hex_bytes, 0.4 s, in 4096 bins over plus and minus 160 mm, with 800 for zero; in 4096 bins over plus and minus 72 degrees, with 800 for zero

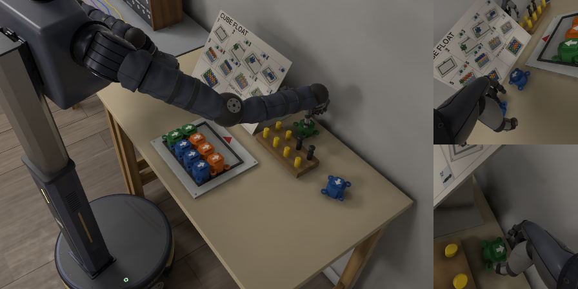R 325 1014 1061, 0 100 0, 36 0 93, 41, tips 15 8 124, 15 85 125, 6 44 74, -10 40 66, -21 39 60. L -180 997 1239, 0 100 0, -100 0 -10, 41, tips 15 -8 124, 15 -85 126, 6 -43 74, -10 -40 66, -22 -39 59. Camera 1089, 0 74 68, 100 0 0

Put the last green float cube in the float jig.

80280593E8017FE801A2C8008328008007CF80080080080080080080080080080080080080080080080091B800800800800800800800800800800800800800800800
